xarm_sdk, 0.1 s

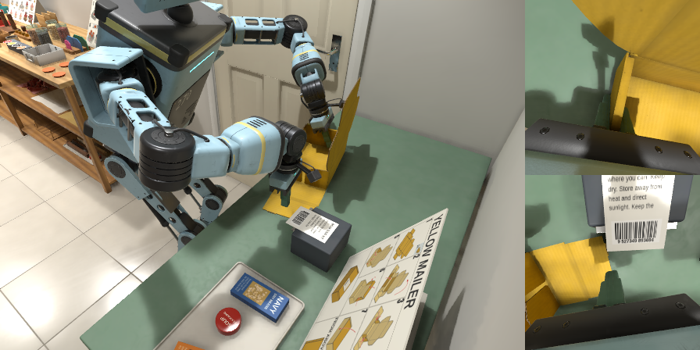R 488 -229 68, 2 -1 -100, -16 -99 1, 0. L 561 169 23, 40 -5 -92, -13 -99 0, 10. Base. Camera 625 -886 715, -23 74 -64, 96 29 0
right.set_servo_cartesian([487.8, -228.7, 68.0, 179.5, -1.3, -9.4])
right.set_gripper_position(0)
left.set_servo_cartesian([561.1, 169.0, 22.7, -179.8, -23.7, -7.7])
left.set_gripper_position(74)
base.move(0.0, 0.0, 0.0)

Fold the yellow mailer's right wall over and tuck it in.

right.set_servo_cartesian([485.3, -244.8, 57.0, 179.3, 0.3, -9.4])
right.set_gripper_position(2)
left.set_servo_cartesian([561.9, 169.4, 12.5, -179.6, -23.7, -7.4])
left.set_gripper_position(64)
base.move(0.0, 0.1, 0.0)
